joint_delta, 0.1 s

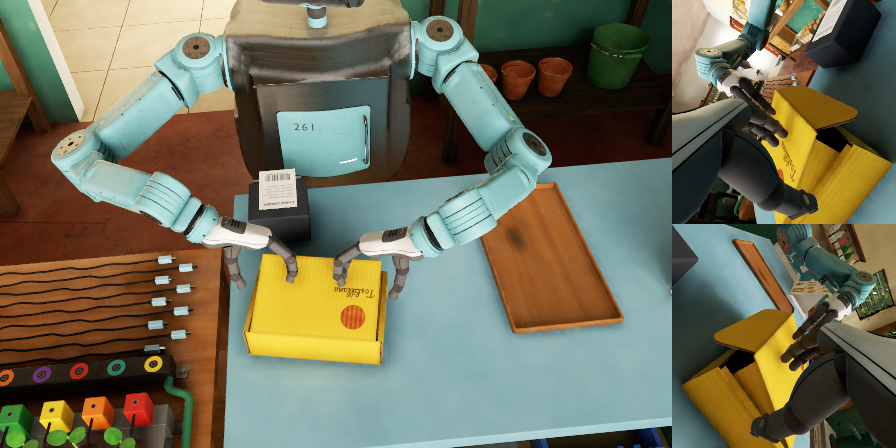R joints 81 49 -60 104 101 -60 -46, 533 -125 965, 26 20 -94, 2 98 21, 74, tips 15 2 124, 21 92 125, 4 91 125. L joints 81 26 -52 77 104 -78 -69, 566 52 965, 18 -28 -94, 33 92 -21, 75, tips 15 -2 124, 22 -93 125, 4 -91 125. Torso joints 225. Base. Camera 1199 -13 1796, -68 2 -73, 7 100 -4

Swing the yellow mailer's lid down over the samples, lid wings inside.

R503505500502503512507499t500499500i500499500m500501500 L499503506501503506506499t500500500i501502500m500499500 B500500500
